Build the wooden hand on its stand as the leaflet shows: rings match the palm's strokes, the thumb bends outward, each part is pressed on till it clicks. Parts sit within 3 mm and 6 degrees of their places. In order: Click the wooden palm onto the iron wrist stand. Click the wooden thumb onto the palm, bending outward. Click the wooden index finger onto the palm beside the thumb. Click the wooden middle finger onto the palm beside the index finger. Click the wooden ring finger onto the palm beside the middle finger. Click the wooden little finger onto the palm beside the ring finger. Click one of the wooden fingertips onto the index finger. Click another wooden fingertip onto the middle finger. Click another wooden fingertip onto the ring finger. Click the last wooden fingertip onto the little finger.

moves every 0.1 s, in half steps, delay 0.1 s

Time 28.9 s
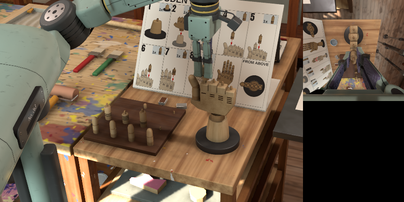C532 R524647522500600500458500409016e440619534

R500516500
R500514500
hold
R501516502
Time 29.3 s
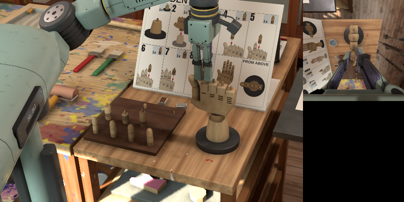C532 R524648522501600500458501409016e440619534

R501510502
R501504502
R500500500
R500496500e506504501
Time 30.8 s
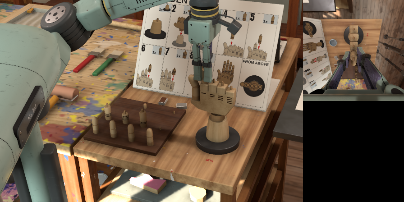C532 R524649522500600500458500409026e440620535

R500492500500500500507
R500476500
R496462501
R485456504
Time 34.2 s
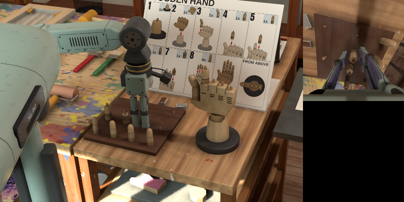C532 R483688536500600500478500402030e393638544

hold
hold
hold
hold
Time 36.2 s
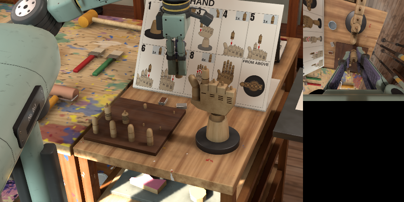C532 R511642526500600500478499402016e427612535

R575440476
R569464478
R558492481
R539526488
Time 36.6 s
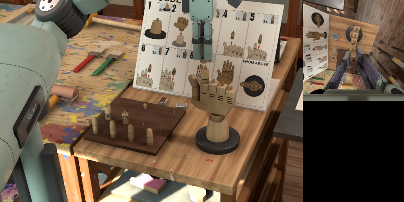C532 R526634521500600500478500402016e443608527

R522550493
R509550498
R503534500
R500514500
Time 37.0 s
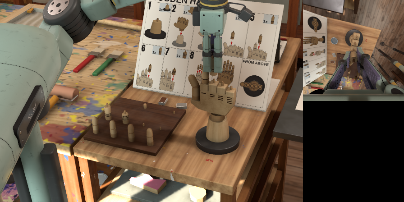C532 R529643520500600500478500402016e444612529

hold
hold
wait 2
R500504500
R500508500
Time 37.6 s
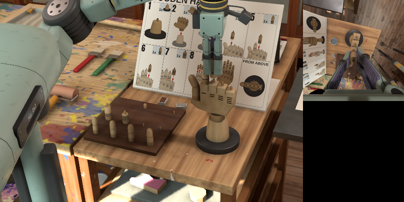C532 R529644520500600500478500402016e444612529

R500514500
R500516500
R500518500
R500518500
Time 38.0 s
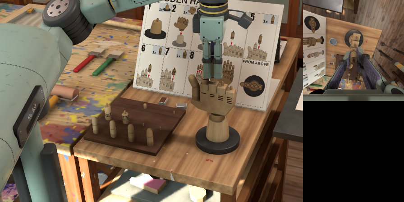C532 R529647520500600500478500402016e443614530

R500516500
R500518500
R501520502
hold
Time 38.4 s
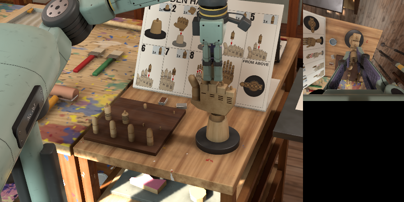C532 R529647520501600500478501402016e443614531

R501514502
R500508500
R500502500
R500498500
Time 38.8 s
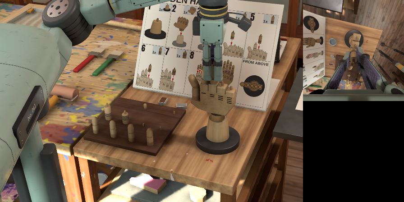C532 R529647520500600500478500402016e443614530

hold
hold
hold
R500498500500500500510
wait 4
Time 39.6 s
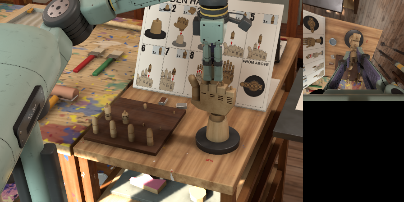C532 R529647520500600500478500402017e443614530

hold
hold
hold
R498492501500500500508
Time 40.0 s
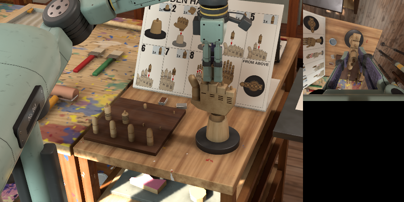C532 R529647520500600500478500402026e443614530

R498478501
R498460501
R497446500
R482454503
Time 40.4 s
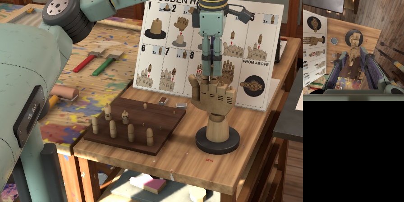C532 R528641520500600500478500402034e444612529

R459478509
R435512514e439512532
R418534517
R409550519
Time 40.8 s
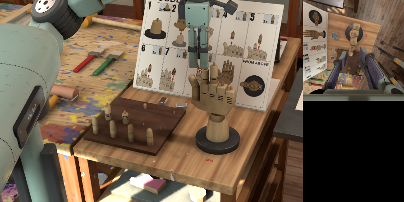C532 R518639522501600500478500402034e437610531

R409554522
R410558523
R412558527
R413558531
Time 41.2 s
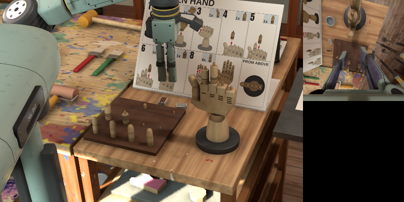C532 R500650527501600501478501402034e416616539

R413558538
R417556540
R419554542e412526494
R417554546e409512483
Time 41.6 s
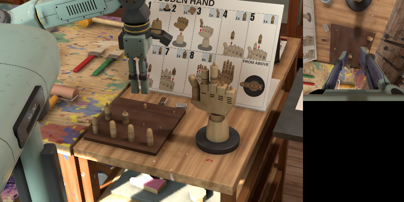C532 R482662535501600500478500402034e397625541

R416552549e413518481
R421548542
R428540534
R441528525
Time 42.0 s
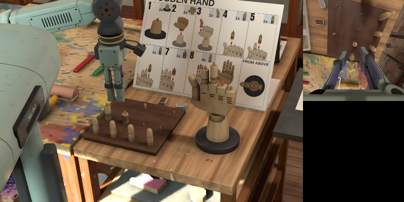C532 R465673544501600500478500402034e378630538

R458518514e463498481
R478510507e482488486
hold
hold
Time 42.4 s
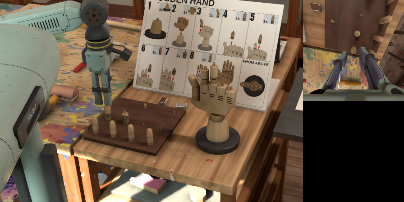C532 R457676547500600500478500402034e369632535

R500500500
hold
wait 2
R500512500
R500528500
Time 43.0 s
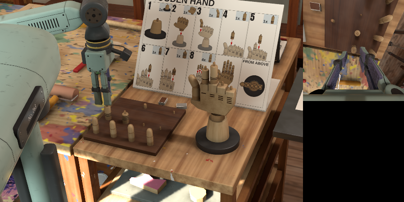C532 R457677547500600500478500402034e369632535

R500544500
R500552497
R500544497
R500528500
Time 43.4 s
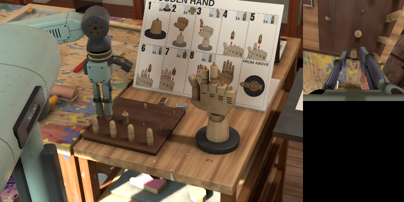C532 R457687547500600500478500402034e368636535

R500514500
hold
hold
R500500500500500500466
hold
